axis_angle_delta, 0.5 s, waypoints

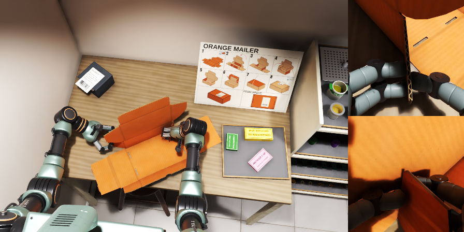R 580 -107 10, 14 44 -89, -1 90 44, 1, tips 0 -9 125, 12 10 133, -12 8 132. L 513 124 41, -13 -75 -65, -98 17 0, 0, tips 0 10 129, 12 -7 131, -12 -4 129. Base. Camera 41 -193 1398, 42 5 -91, 12 -99 0

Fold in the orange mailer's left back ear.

right position: -0.2 0.1 -1.2; rotation: 0.75 0.66 -0.04 1.2; gripper: 0.0; thumb: 0.0 0.1 0.2; index: 0.0 -0.8 -0.4; middle: 0.0 -0.7 -0.3
left position: -2.3 -0.3 -0.1; rotation: -0.12 0.00 0.99 29.1; thumb: 0.0 -0.9 -0.6; index: 0.0 1.0 -0.6; middle: 0.0 0.8 -0.4
base: 0.0 0.0 0.0
